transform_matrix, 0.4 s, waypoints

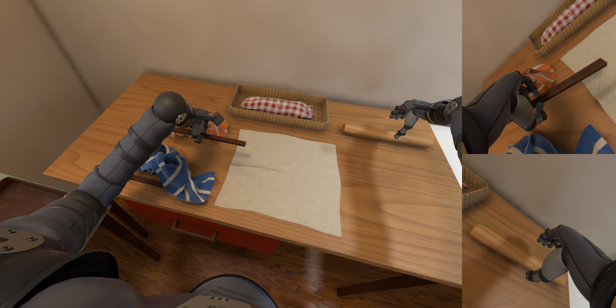R 760 -406 924, 16 1 -99, 99 1 16, 69, tips 15 5 125, 21 89 126, 4 89 125, -12 90 122, -27 91 108. L 533 225 927, 0 0 -100, -100 -1 0, 4, tips 17 -33 106, 18 -59 108, 6 -45 63, -10 -43 56, -22 -42 50. Base. Head 15 52. Camera 123 19 1408, 60 16 -79, 26 -97 0
right matrix: -0.010 0.987 0.161 0.760 1.000 0.009 0.008 -0.406 0.006 0.161 -0.987 0.924; gripper: 0.069; thumb: 0.015 0.005 0.125; index: 0.021 0.089 0.126; middle: 0.004 0.089 0.125; ring: -0.012 0.090 0.122; little: -0.027 0.091 0.108
left matrix: 0.015 -1.000 -0.002 0.533 -1.000 -0.015 0.000 0.225 0.000 0.002 -1.000 0.927; gripper: 0.004; thumb: 0.017 -0.033 0.106; index: 0.018 -0.059 0.108; middle: 0.006 -0.045 0.063; ring: -0.010 -0.043 0.056; little: -0.022 -0.042 0.050
base: 0.000 0.000 0.000
head: 0.261 0.907

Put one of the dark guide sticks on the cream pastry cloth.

right matrix: -0.010 0.987 0.161 0.760 1.000 0.009 0.008 -0.406 0.007 0.161 -0.987 0.924; gripper: 0.070; thumb: 0.015 0.004 0.125; little: -0.027 0.091 0.109
left matrix: 0.014 -1.000 -0.003 0.519 -1.000 -0.014 -0.001 0.069 0.001 0.003 -1.000 0.914; gripper: 0.000; thumb: 0.018 -0.038 0.104; index: 0.019 -0.052 0.105; ring: -0.011 -0.044 0.055; little: -0.021 -0.041 0.051
